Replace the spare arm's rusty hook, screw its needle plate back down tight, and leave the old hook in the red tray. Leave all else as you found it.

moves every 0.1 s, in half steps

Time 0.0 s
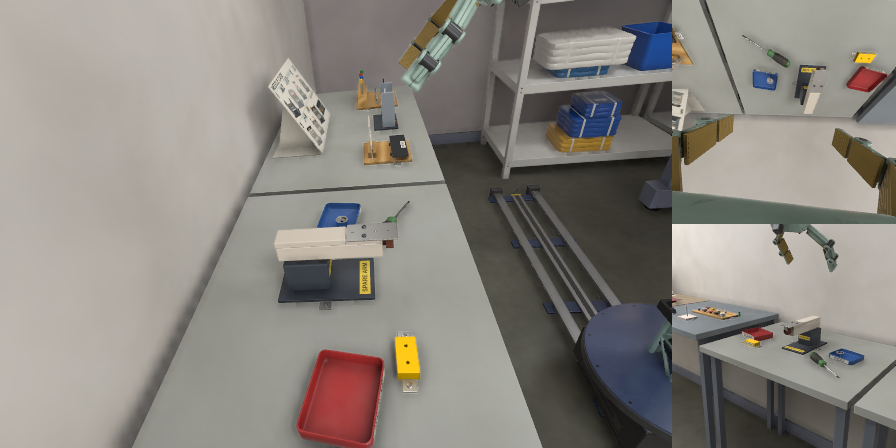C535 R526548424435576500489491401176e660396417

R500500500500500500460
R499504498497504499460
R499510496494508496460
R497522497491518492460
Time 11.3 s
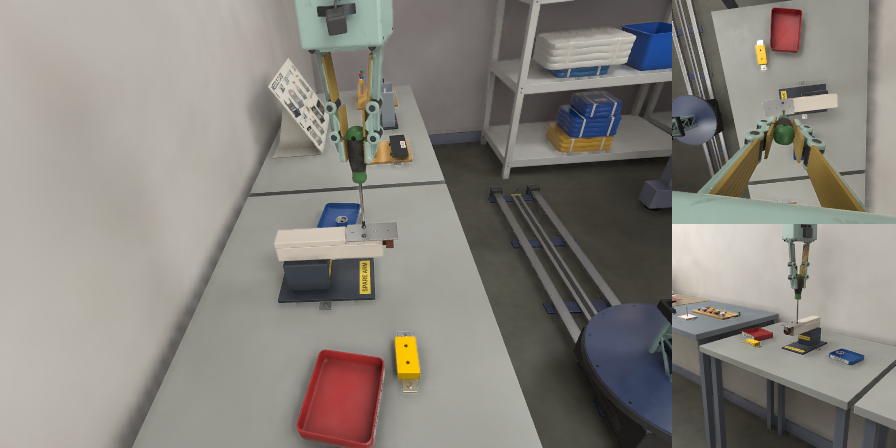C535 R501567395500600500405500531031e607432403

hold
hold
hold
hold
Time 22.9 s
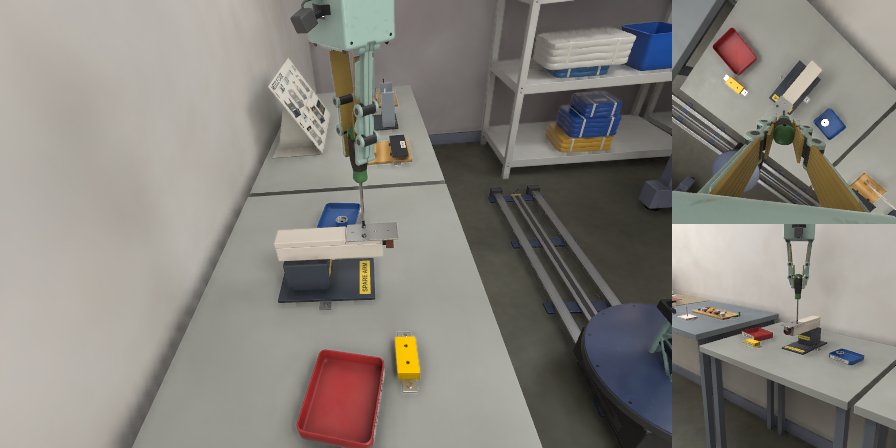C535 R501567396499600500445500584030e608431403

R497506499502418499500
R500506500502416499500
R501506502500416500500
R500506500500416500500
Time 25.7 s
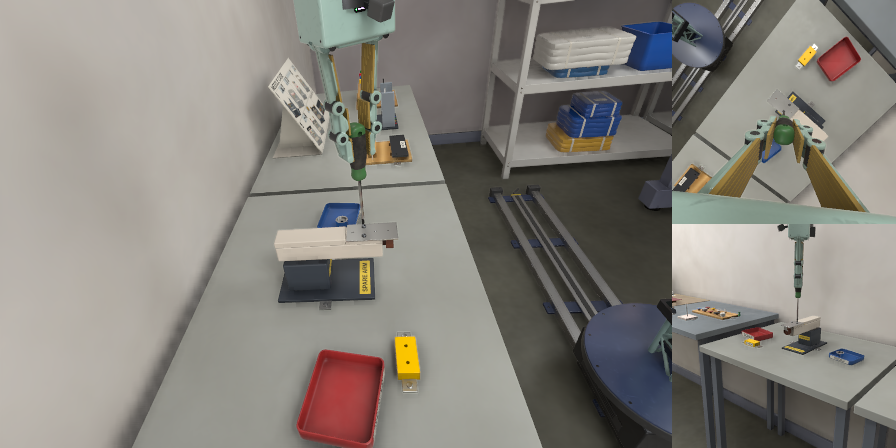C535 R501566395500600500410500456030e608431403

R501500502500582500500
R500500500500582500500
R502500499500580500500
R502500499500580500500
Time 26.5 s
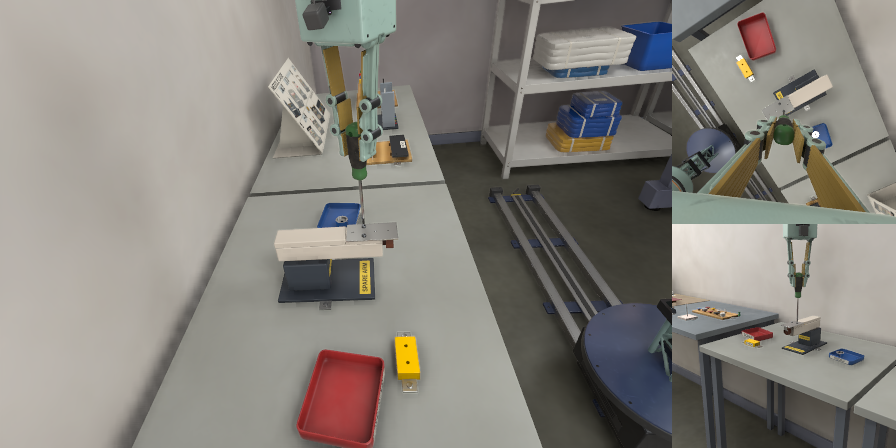C535 R501565396500600500429500570030e608431403

R500500500500580500500
R503500501500580500500
R502498499500580500500
R500500500500582500500
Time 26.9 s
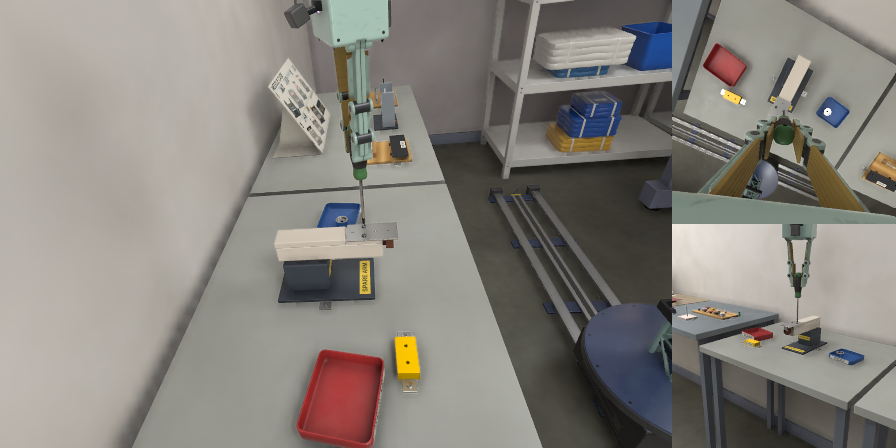C535 R501565396500600500481500598030e608431403

R500500500500582500500
R500500500500582500500
R502498499500580500500
R500500500500580500500
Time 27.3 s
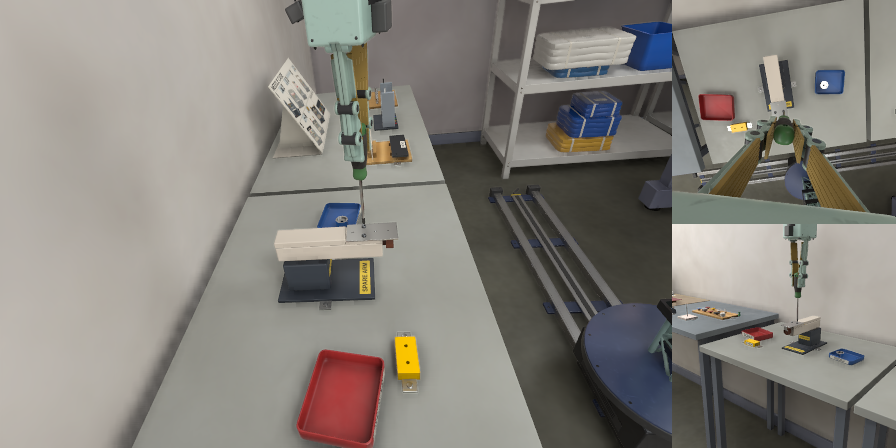C535 R501565396500600500541500591030e608431403

R500500500500582500500
R499500498500582500500
R499500498500580500500
R500498500501582502500
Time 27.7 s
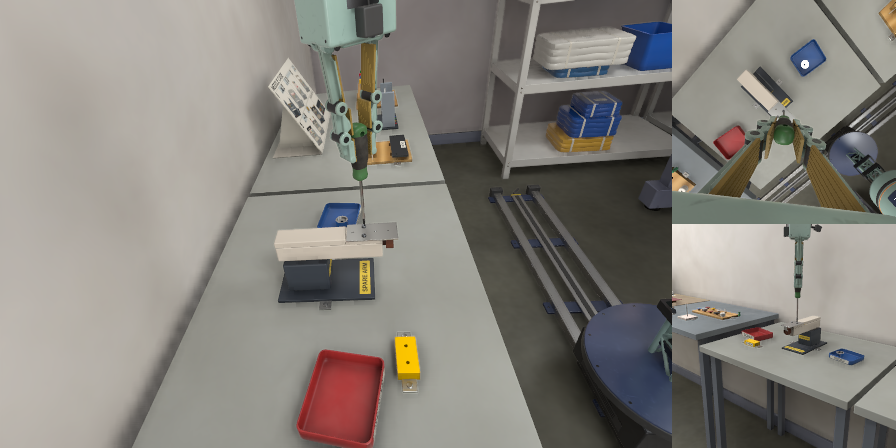C535 R501566395500600500586500551030e608431403

R500500500501582502500
R502498499500580500500
R500502500500570500500
R500508500500540500500
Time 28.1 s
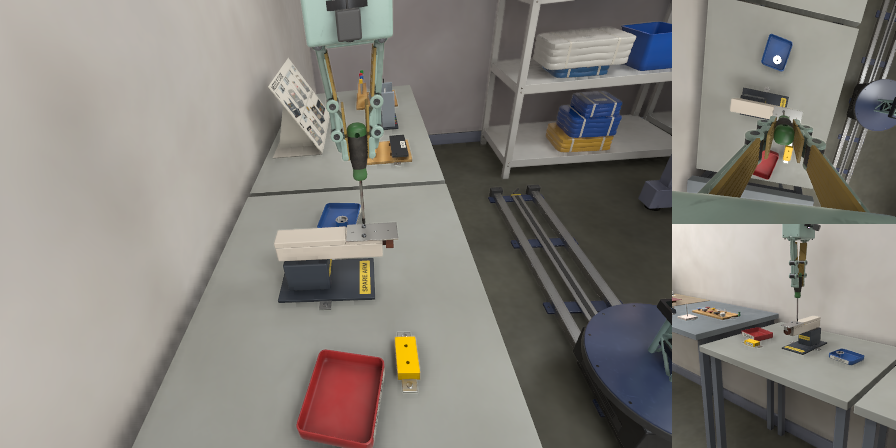C535 R501566395500600501600500495030e608431403

R500514500500504500500
R500510500500462500500
R500506500500430500500
R500506500500418500500
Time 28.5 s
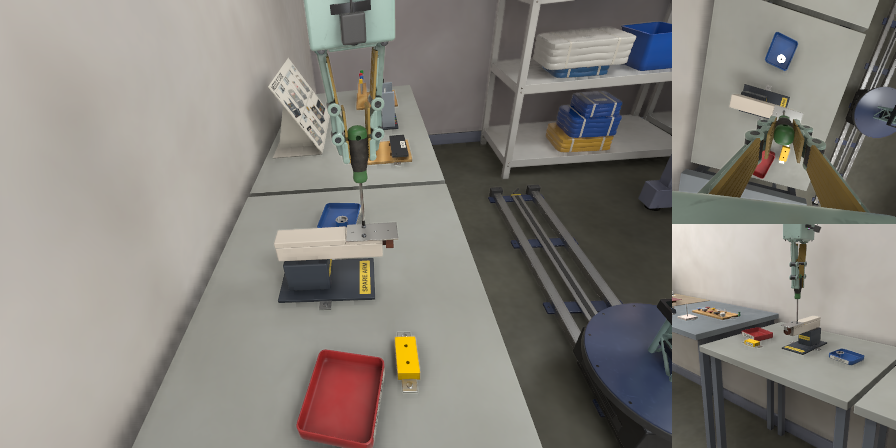C535 R501567395499600500599501516030e608431403

R500506500502418499500
R500506500502418499500
R500506500502416499500
R501506502499416498500
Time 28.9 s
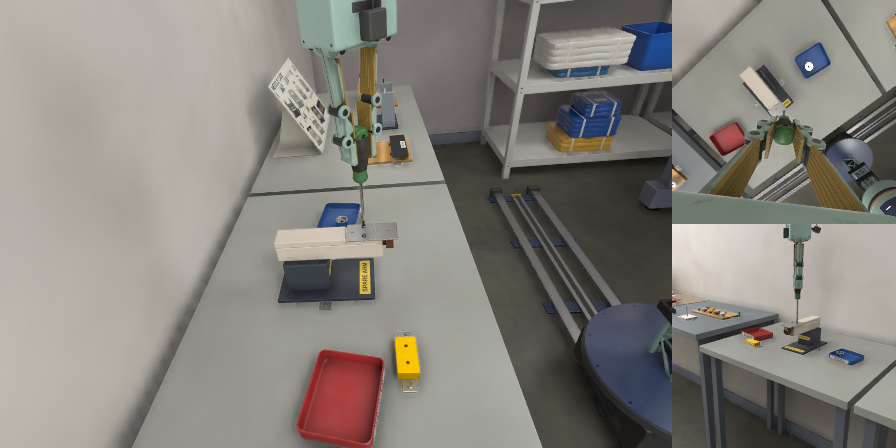C535 R501567395500600500577500564030e608431403

R501506502500418500500
R500506500502416499500
R500506500502416499500
R498506501502416499500
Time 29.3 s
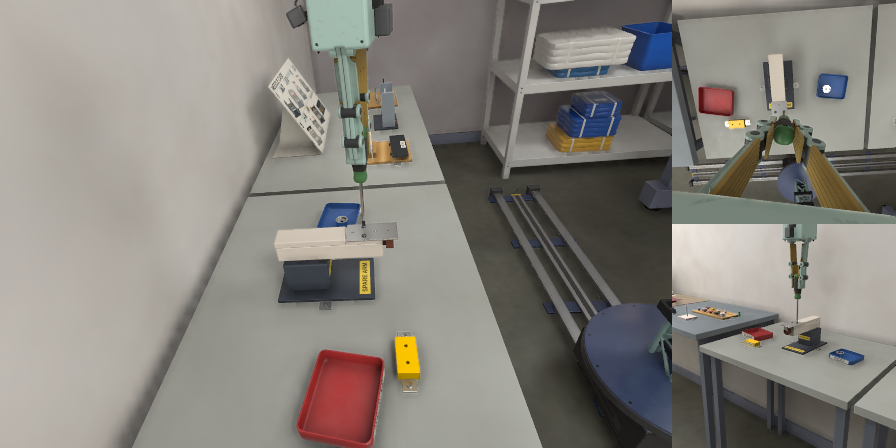C535 R501567395500600500519500598030e608431403

R501506502500416500500
R500506500502418499500
R500506500502418499500
R500506500502416499500
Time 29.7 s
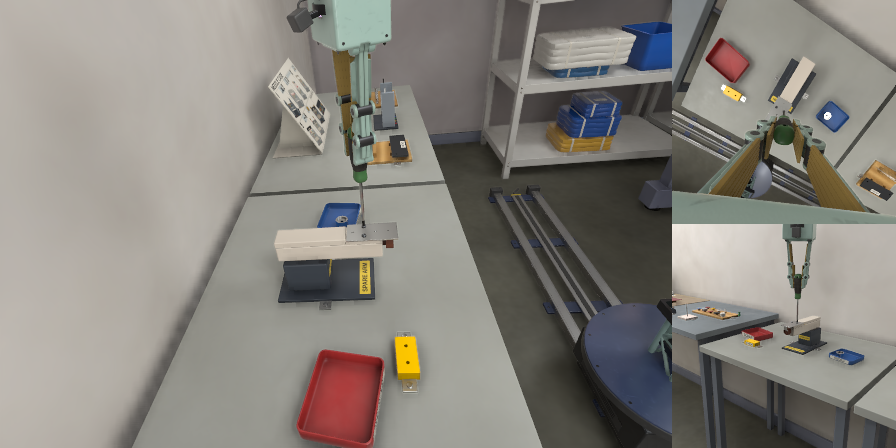C535 R501567396500600500459500591030e608431403

R500506500502416499500
R500506500502416499500
R498506501502416499500
R498506501502416499500
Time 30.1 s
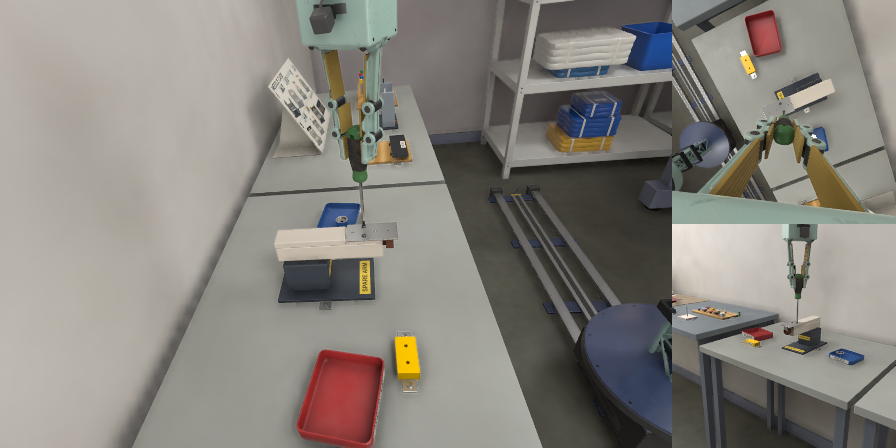C535 R501567396500600500418500557030e608431403

R500506500502418499500
R500504500502418499500
R500504500500416500500
R500504500500416500500
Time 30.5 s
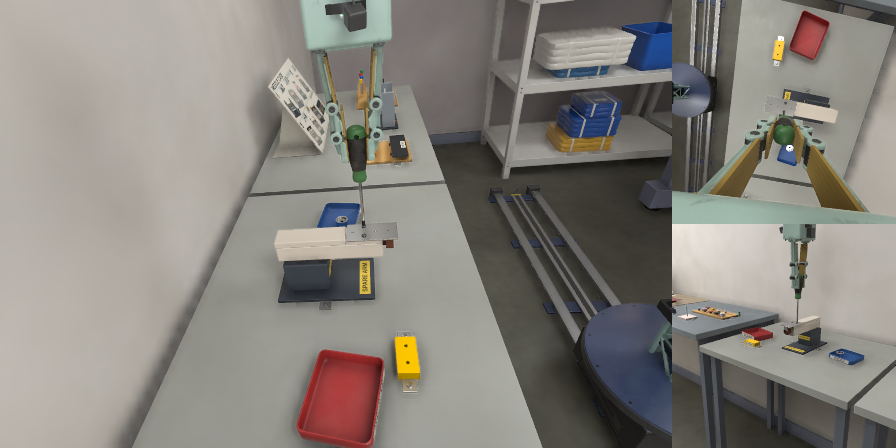C535 R501567396500600500400500492030e607432403

R500504500500416500500
R499504498503418501500
R499504498502418499500
R500504500500416500500
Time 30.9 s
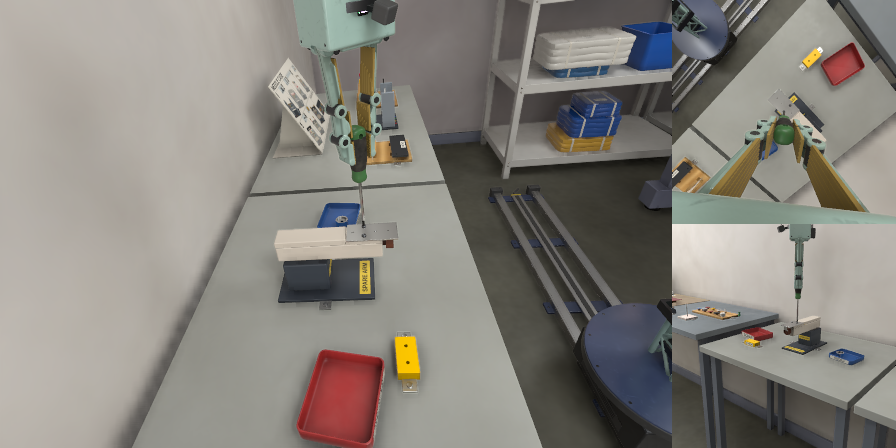C535 R501567395500600500423500437030e607432403

R500504500500416500500
R502504499500416500500
R501504497501416502500
R502504499500432500500
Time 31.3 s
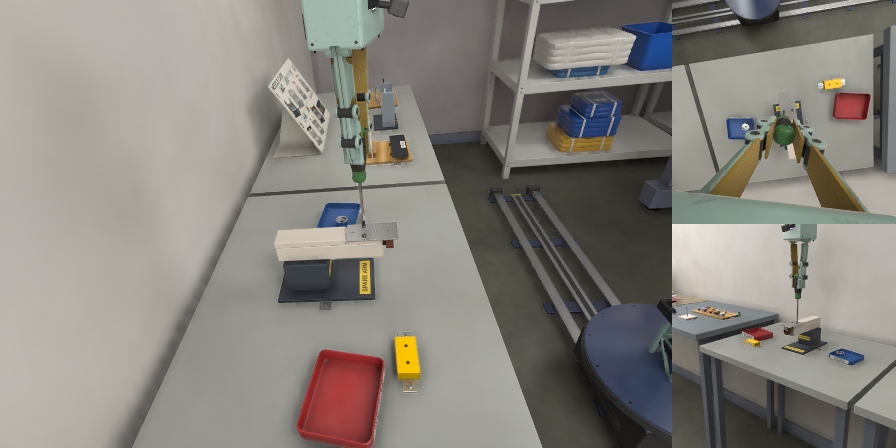C535 R501567395500600500473500404030e608431403

R500504500500464500500
hold
hold
R500496500
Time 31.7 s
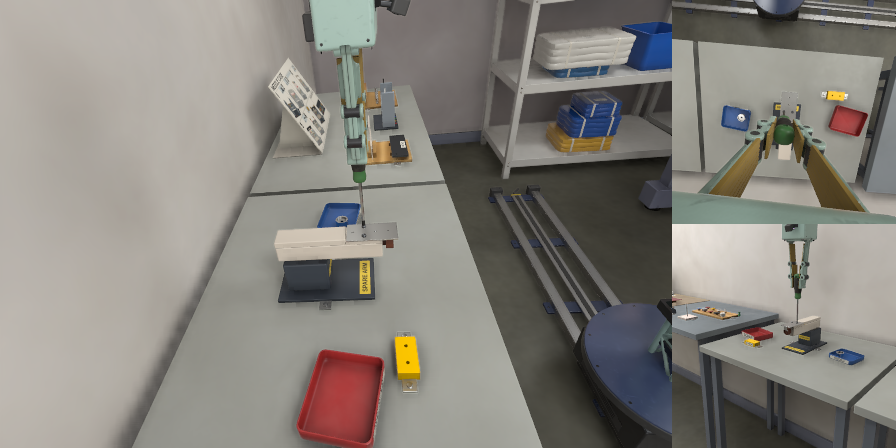C535 R501567395500600500488500401030e608431403

R500490500500504500500
R500488500500534500500
R500494500500564500500
R498500501500578500500
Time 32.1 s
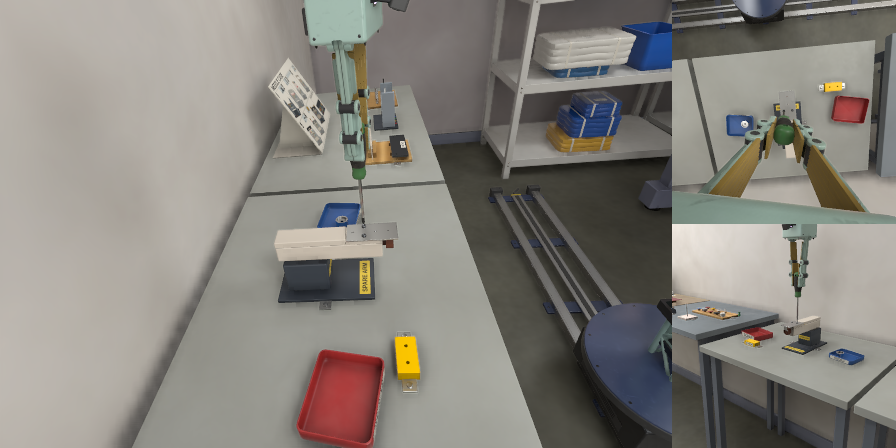C535 R501565395500600500465500406030e608431403

R500500500500580500500
R500500500500580500500
R500500500500582500500
R500500500500582500500
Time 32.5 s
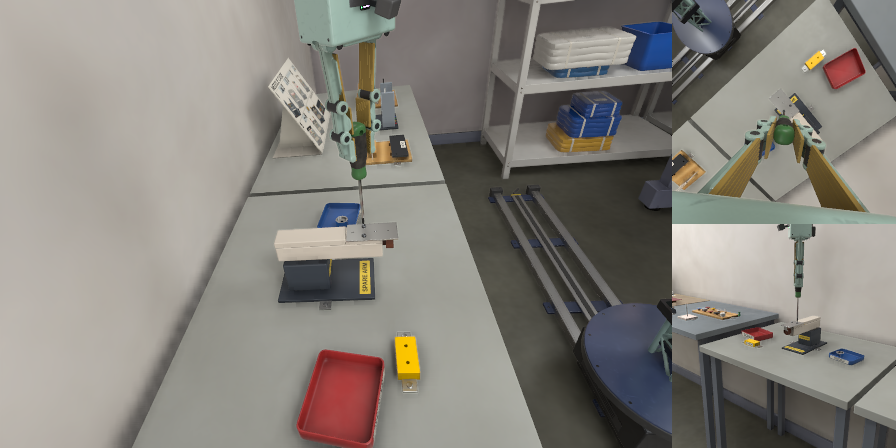C535 R501565395500600500417500444030e608431403

R501500502500580500500
R501498502500580500500
R500500500500582500500
R500500500500582500500
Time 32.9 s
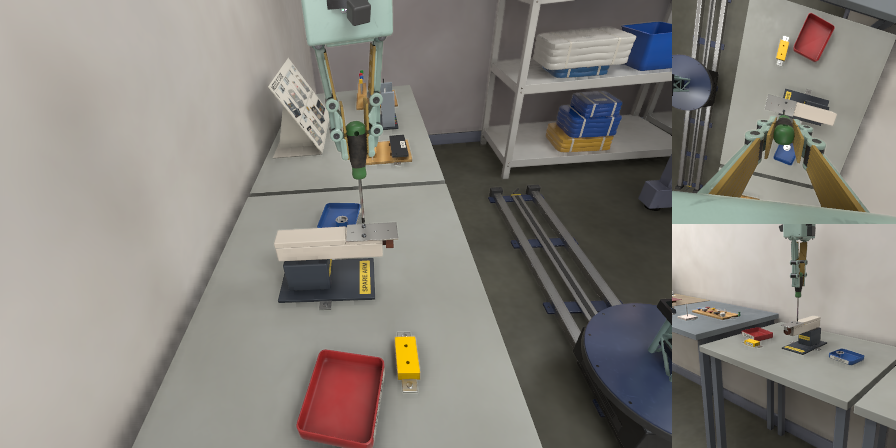C535 R501565396500600500400500501030e608431403

R500500500500582500500
R502498499500580500500
R502498499500580500500
R500500500500580500500
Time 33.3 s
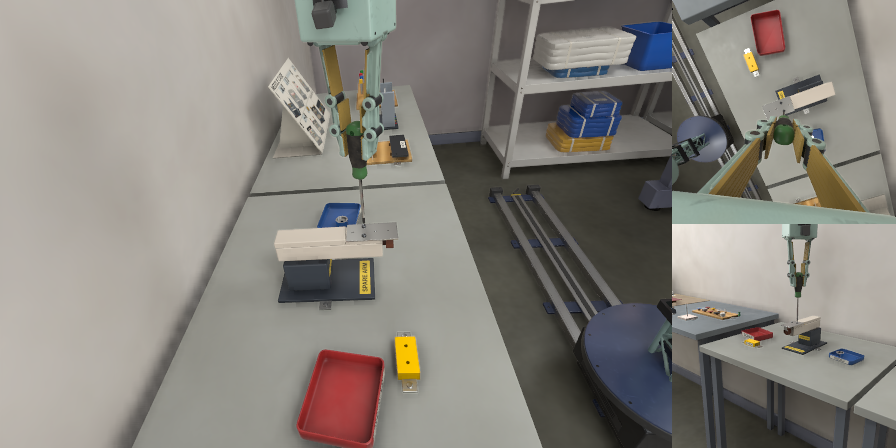C535 R501565396500600500419500558030e608431403

R500500500500582500500
R500500500500582500500
R500500500500580500500
R500500500500580500500
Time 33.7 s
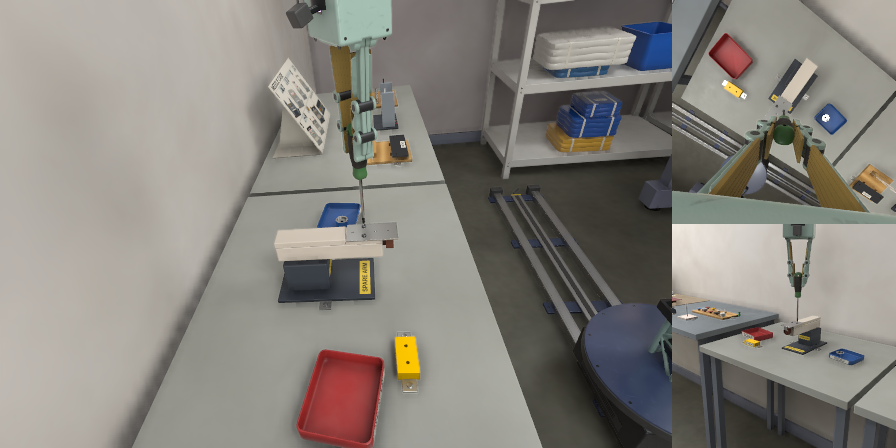C535 R501565396500600500467500594030e608431403

R502500499500582500500
R502498499501582502500
R500498500501580502500
R500498500500580500500
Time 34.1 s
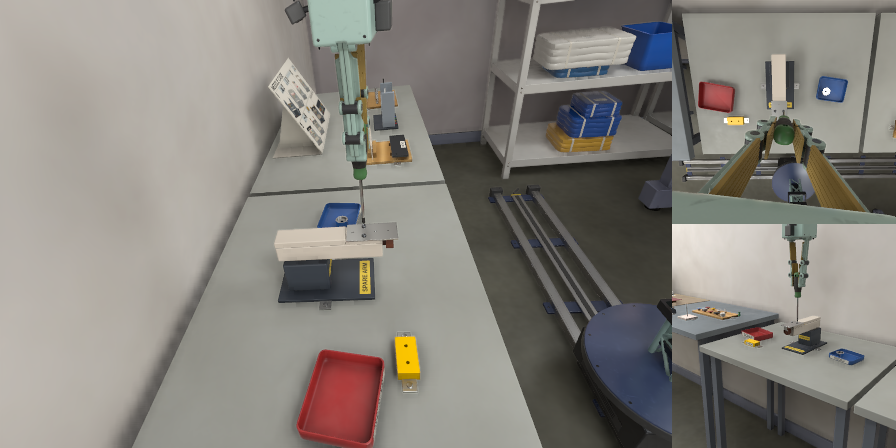C535 R501565396500600501527499596030e608431403

R500500500500582500500
R500500500500582500500
R500500500498580501500
R500500500498582501500
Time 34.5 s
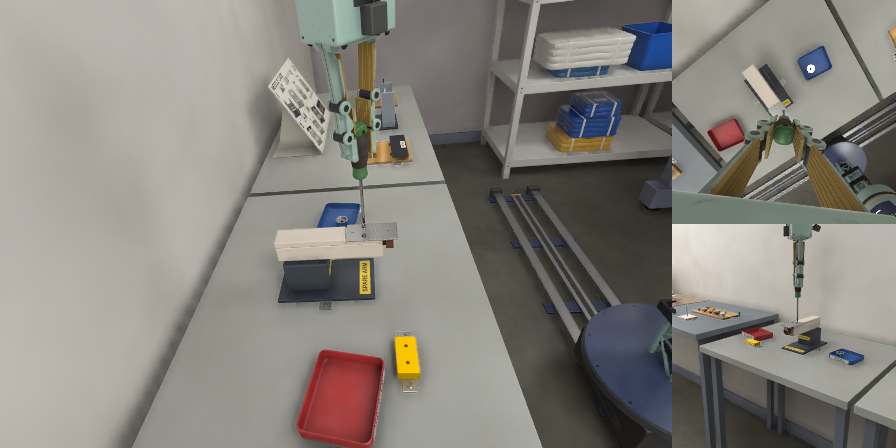C535 R501565395500600500578500563030e608431403

R500500500500582500500
R499498498500580500500
R499500498500580500500
R500502500500572500500
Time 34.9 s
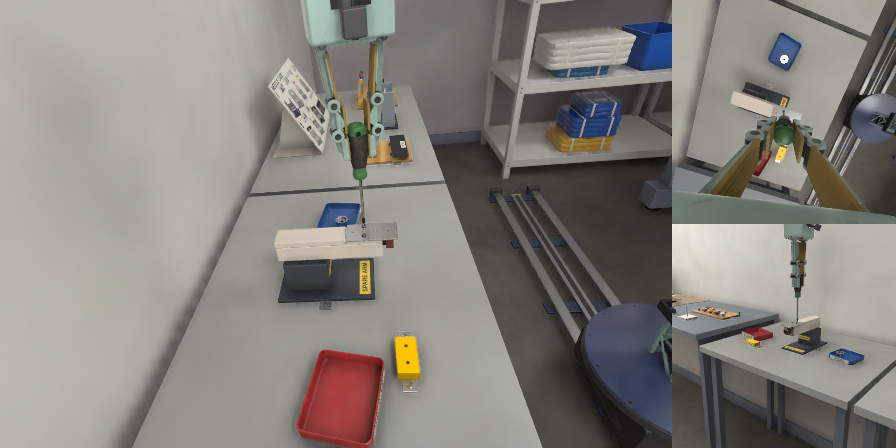C535 R501565395500600500600500507030e608431403

R500510500500542500500
R500514500500502500500
R500508500500460500500
R502504499500430500500
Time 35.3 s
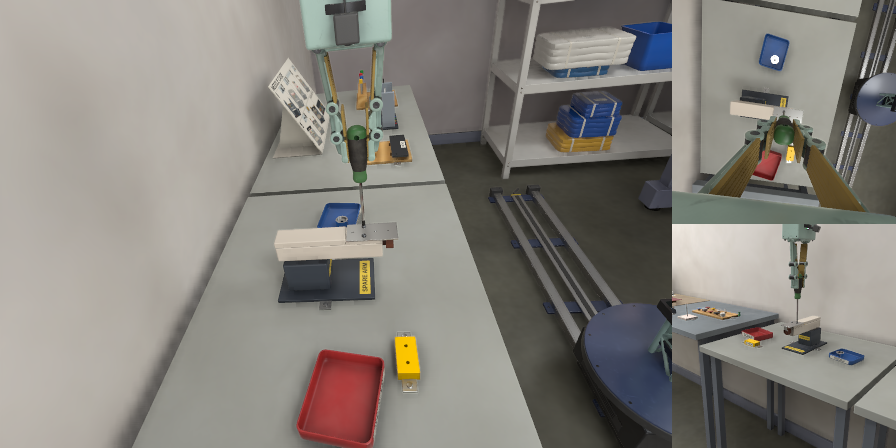C535 R501567395500600500600500501030e608431403

R500504500500418500500
R500504500500418500500
R500504500502418499500
R500504500502416499500
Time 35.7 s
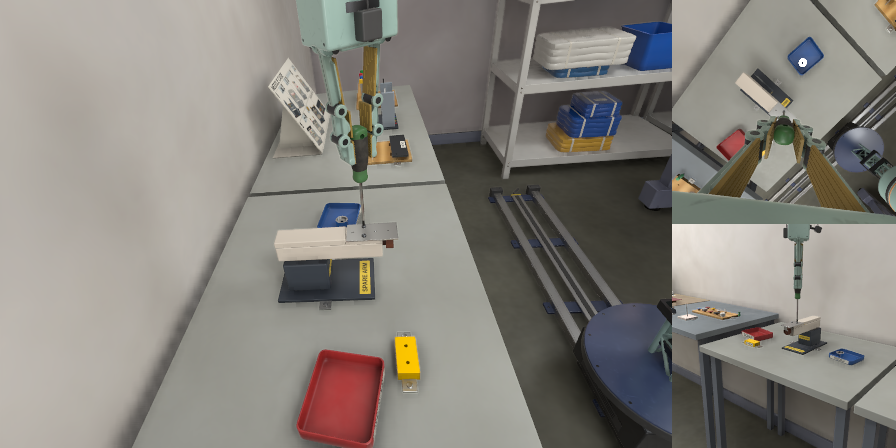C535 R501567395500600500586500551030e608431403

R500504500500416500500
R499504503499416498500
R498504501500416500500
R500504500502418499500
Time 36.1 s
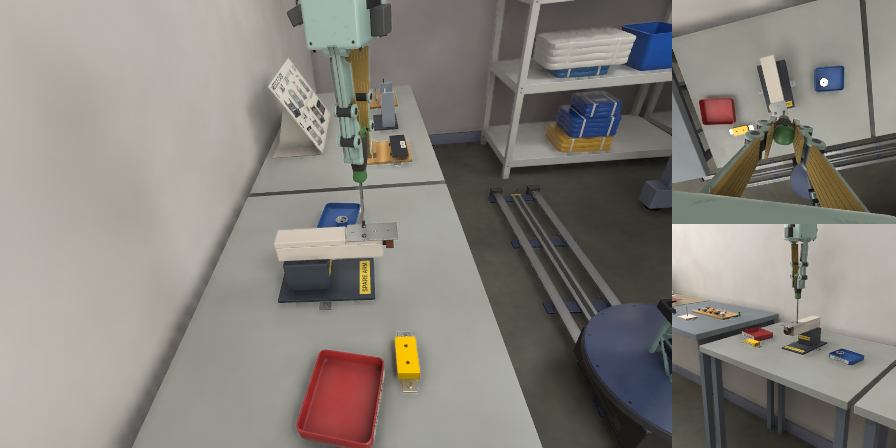C535 R501567396500600499533501594030e608431403

R500504500503418501500
R500504500502416499500
R500504500500416500500
R500504500500416500500
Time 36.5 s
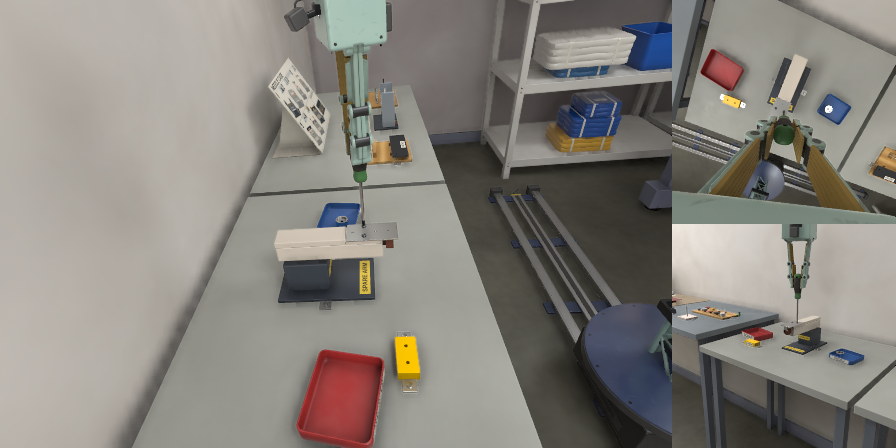C535 R501567396500600500481500598030e608431403

R500504500500416500500
R498504501502418499500
R497504499502416499500
R500504500500416500500
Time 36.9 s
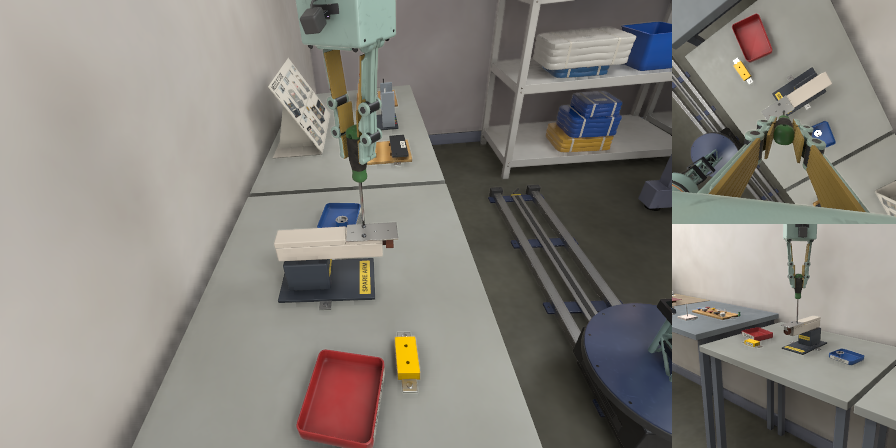C535 R501567396500600500428500569030e607432403

R500504500500416500500
R500504500500418500500
R499504498502418499500
R502504499501416502500
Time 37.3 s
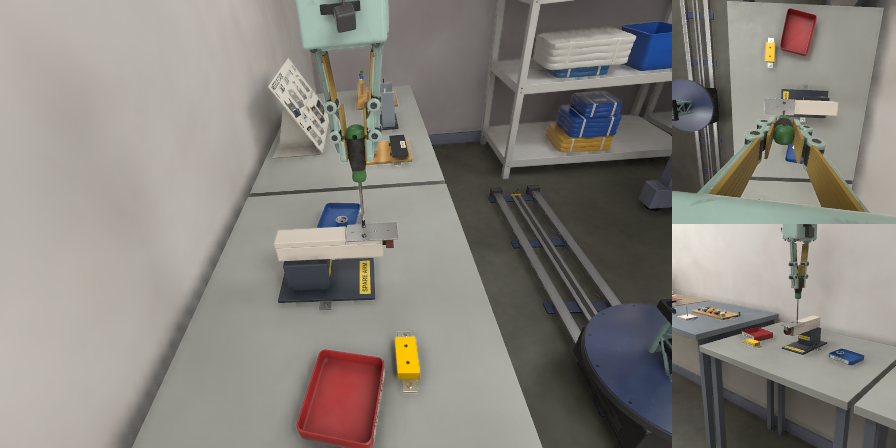C535 R501567395500600500400500508030e607432403

R500504500500416500500
R500504500500416500500
R497504499500418500500
R502504499501418502500
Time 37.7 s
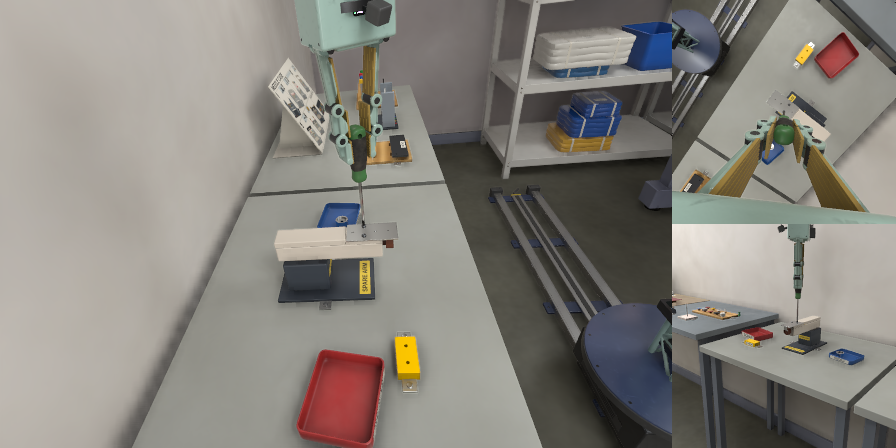C535 R501567395500600500414500449030e607432403

R500504500500416500500
R499504498500416500500
R499504498500416500500
R502504499500418500500
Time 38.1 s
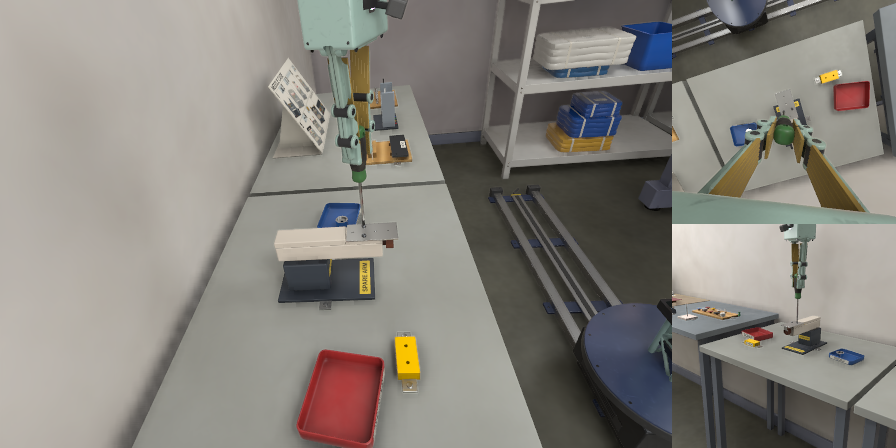C535 R501567395500600500459500409030e607432403

R500504500500434500500
R500504500500464500500
hold
hold
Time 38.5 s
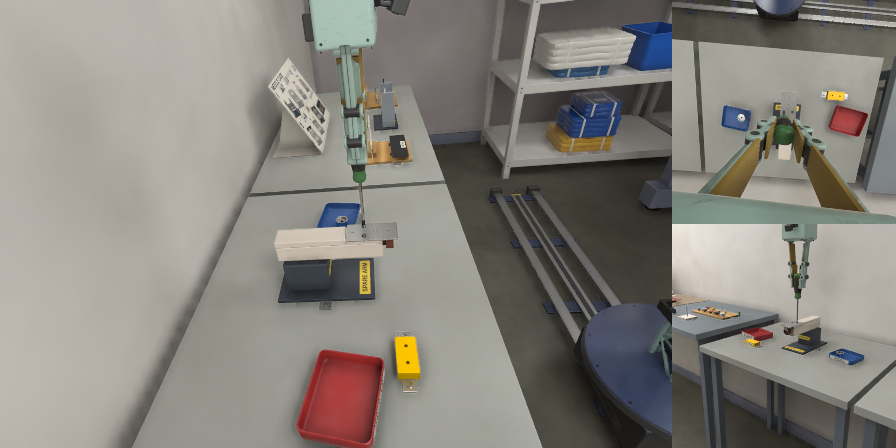C535 R501567395500600500488500401030e608431403

hold
R500496500
R500488500500504500500
R500488500500534500500
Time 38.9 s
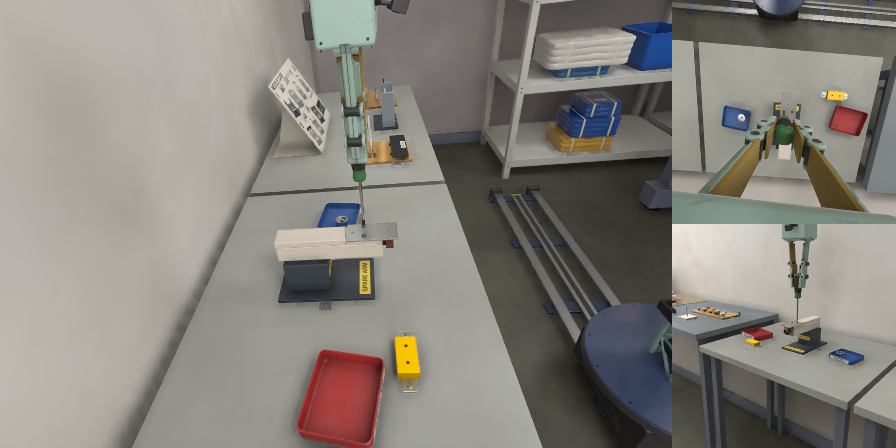C535 R501566395500600500487500401030e608431403

R500494500500564500500
R498500501500578500500
R500500500500580500500
R500500500500582500500
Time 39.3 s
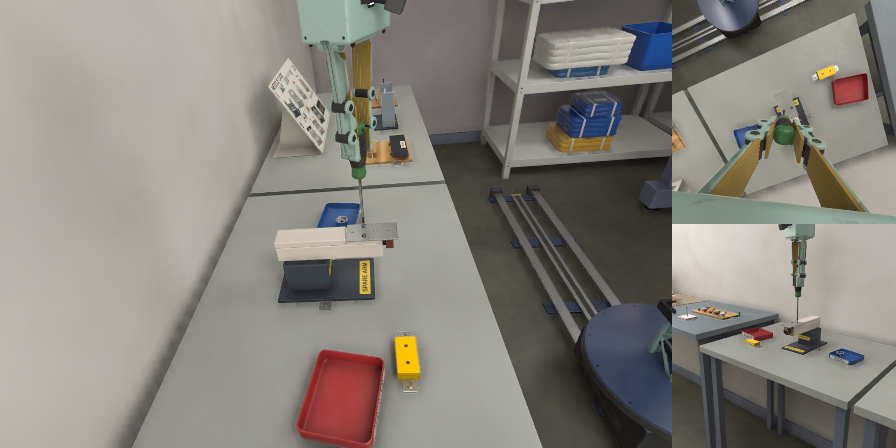C535 R501565395500600500439500421030e608431403

R500500500500582500500
R500498500500580500500
R501500502500580500500
R501500502500582500500
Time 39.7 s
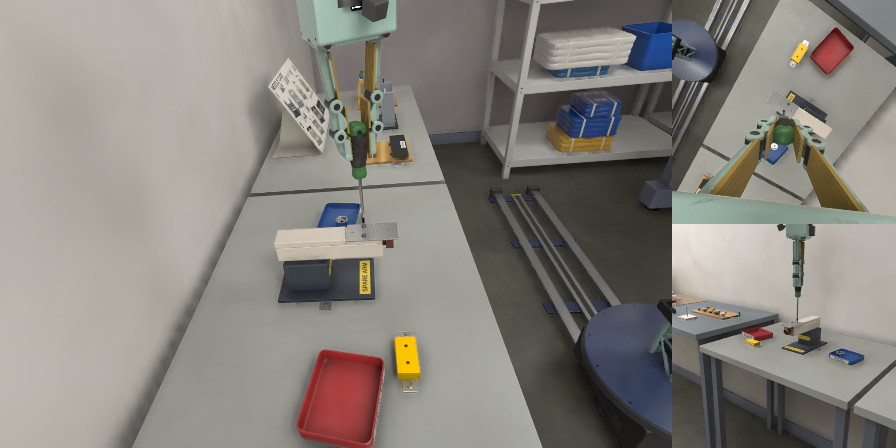C535 R501565395500600500404500471030e608431403

R500500500500582500500
R500498500500580500500
R500500500500580500500
R500500500500582500500
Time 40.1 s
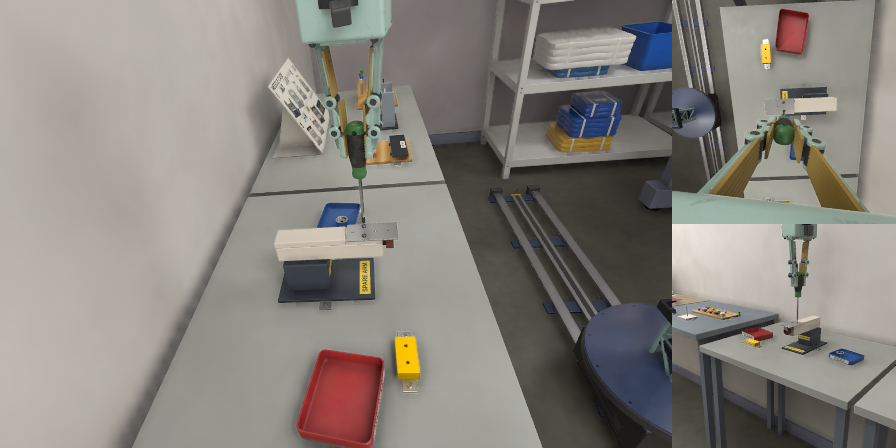C535 R501565396500600500405500531030e608431403

R500500500500582500500
R500500500500580500500
R500500500501580502500
R500498500501580502500
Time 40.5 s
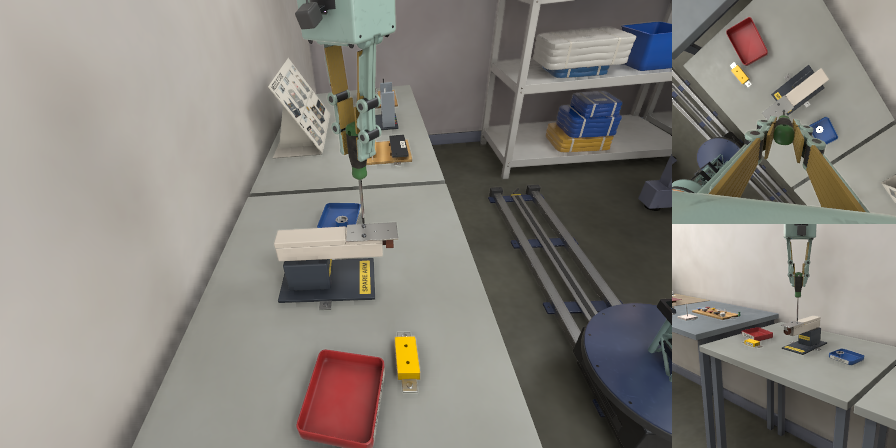C535 R501565396500600500440500580030e608431403

R502498499500582500500
R502500499500582500500
R500500500500582500500
R500498500500580500500
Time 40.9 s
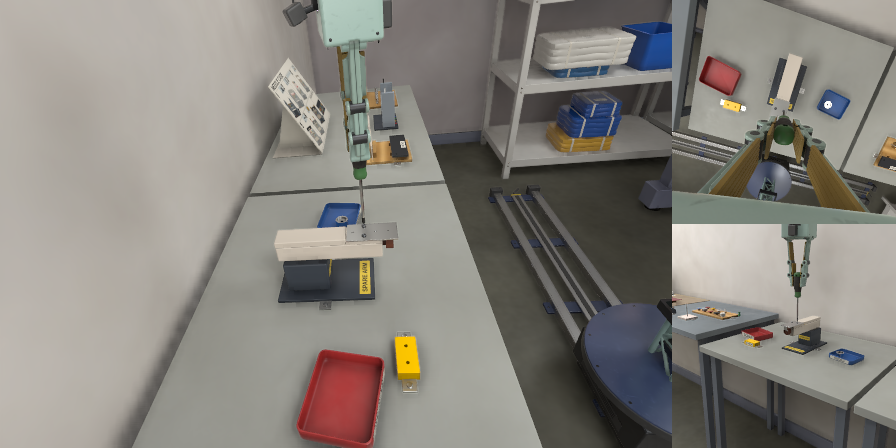C535 R501565395500600501490499599030e608431403

R500498500498580501500
R500500500498582501500
R500500500500582500500
R500500500500580500500
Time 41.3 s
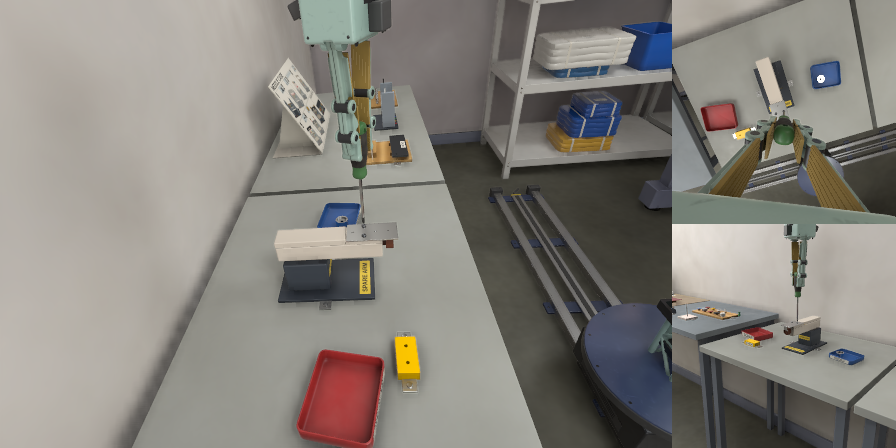C535 R501565396500600500555500583030e608431403

R502500499500580500500
R502498499500582500500
R499500498500582500500
R499500498500582500500
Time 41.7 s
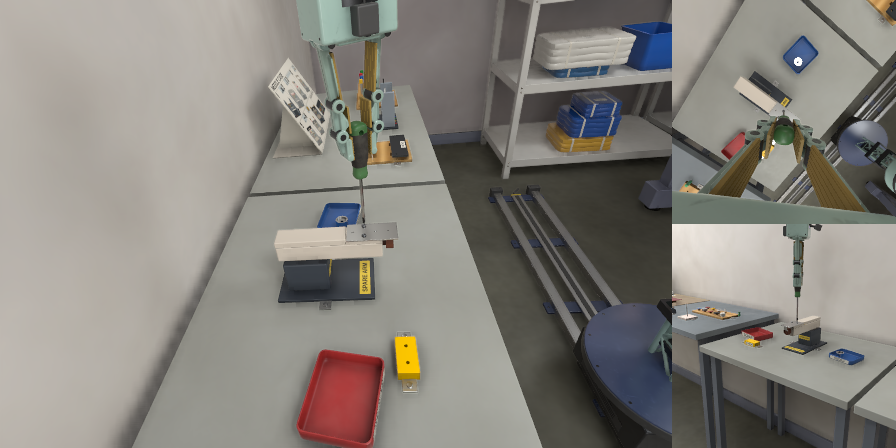C535 R501565395500600500593500537030e608431403

R500500500500580500500
R500498500500570500500
R500500500500540500500
R500500500500514500500
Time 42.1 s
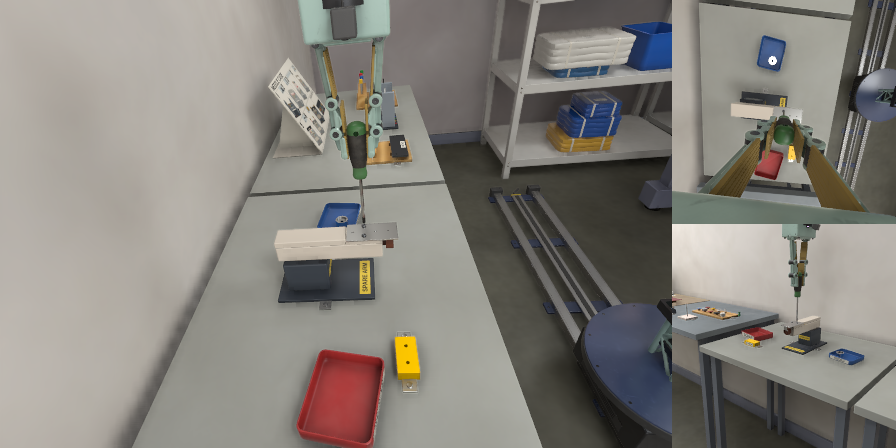C535 R501565395500600500599500490030e608431403

hold
hold
R500508500
R500514500500494500500
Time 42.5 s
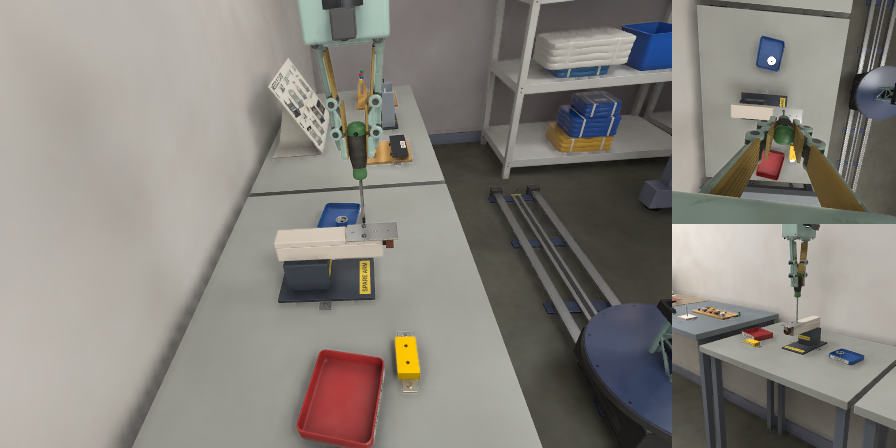C535 R501566395500600500599500489030e608431403

R500512500500466500500
R501504502500436500500
R501504502500420500500
R500504500500418500500
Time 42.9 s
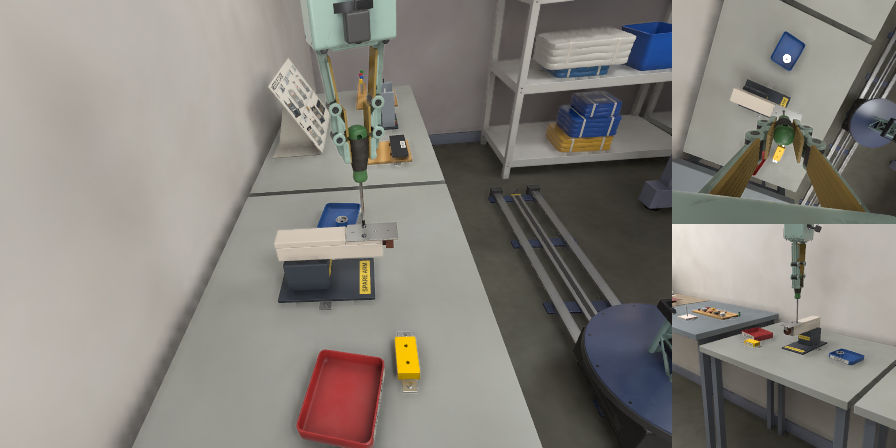C535 R501567395500600500596500528030e608431403

R500504500502418499500
R500504500502418499500
R500504500502418499500
R501504502500418500500
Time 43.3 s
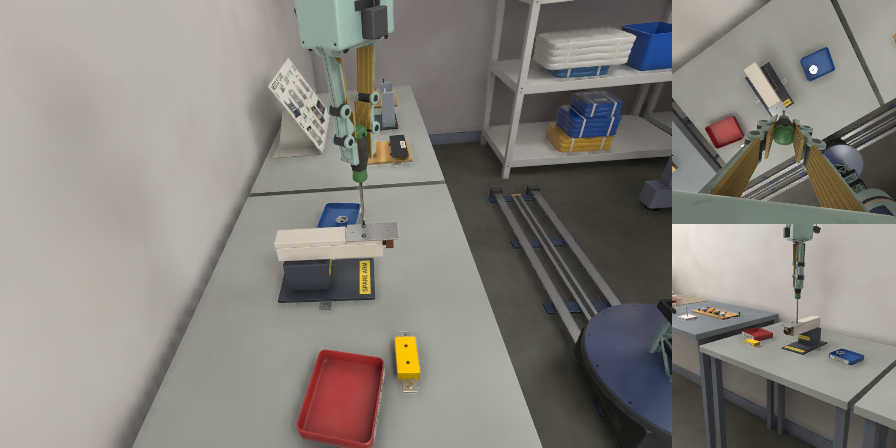C535 R501567395500600500563500578030e608431403

R500504500500418500500
R498504501500418500500
R500504500502416499500
R500504500501416502500
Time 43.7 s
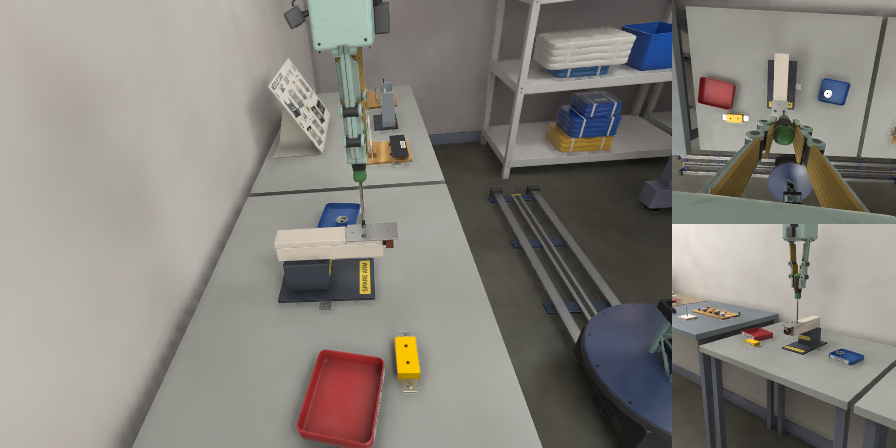C535 R501567396500600500507500600030e607432403

R500504500500418500500
R500504500500418500500
R500504500500418500500
R500504500501418502500
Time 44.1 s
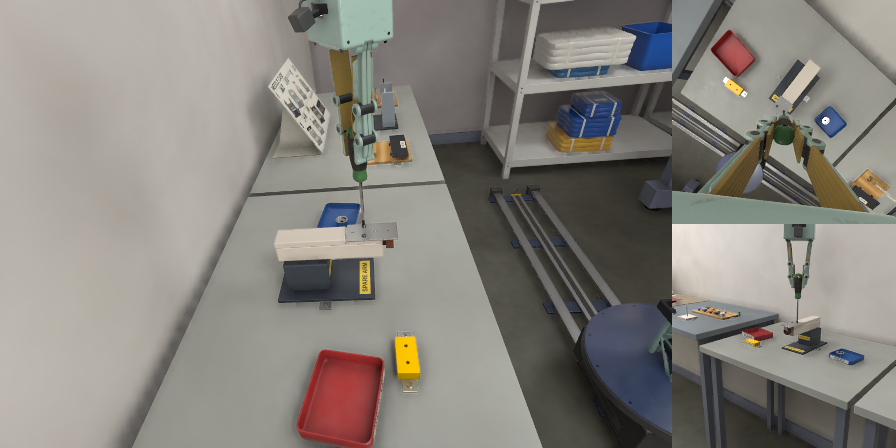C535 R501567396500600500449500586030e608431403

R499504498502418499500
R499502498502418499500
R500502500500416500500
R500502500500416500500
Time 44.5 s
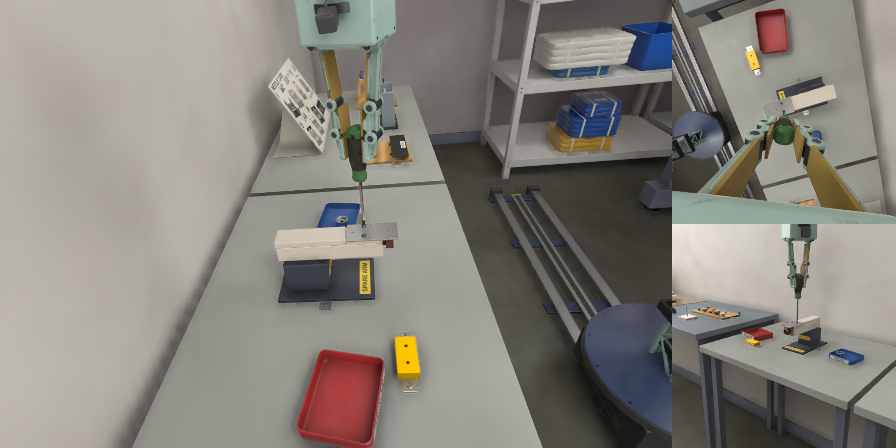C535 R501566395500600501412500547030e608431403

R500502500500418500500
R499502498500420500500
R500502500500420500500
R500502500500418500500
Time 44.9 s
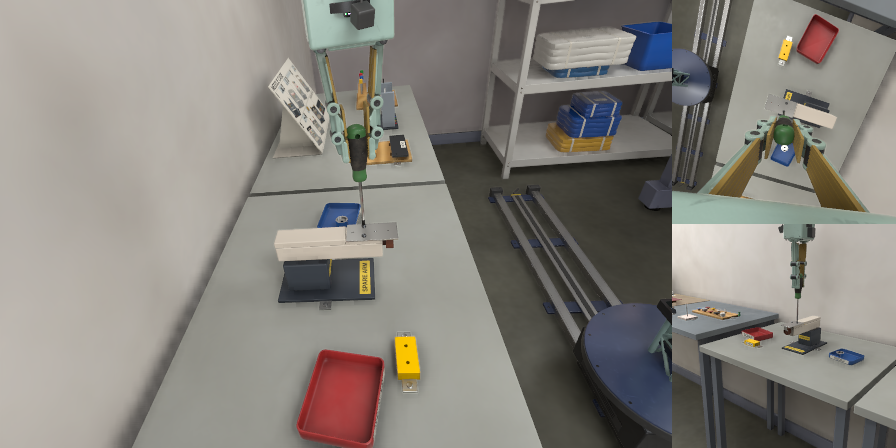C535 R501566396500600500402500481030e608431403

R499502498500418500500
R499502498500418500500
R499502498500418500500
R500502500500418500500
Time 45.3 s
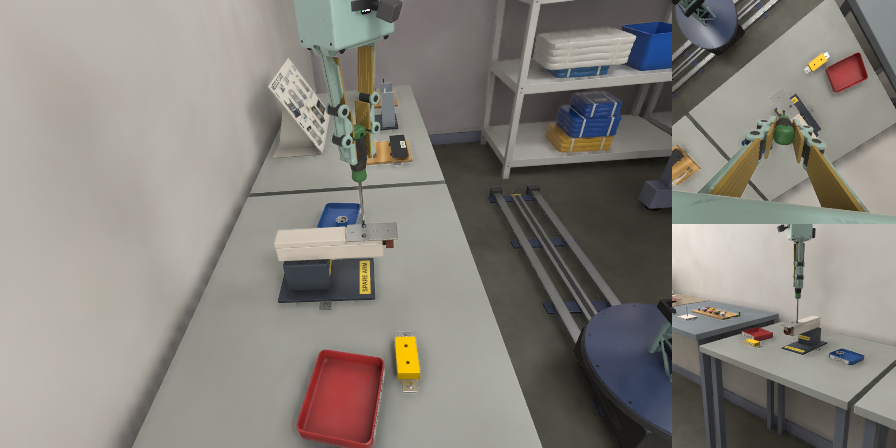C535 R501566395500600500426500433030e607431403

R500502500500420500500
R500502500500420500500
R500502500500428500500
R500502500500460500500
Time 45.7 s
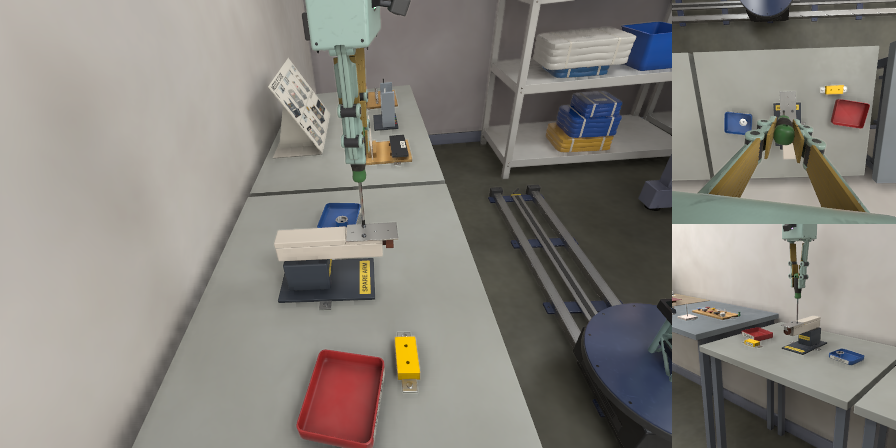C535 R501566395500600500483500401030e608431403

R500502500500488500500
hold
hold
R498494501
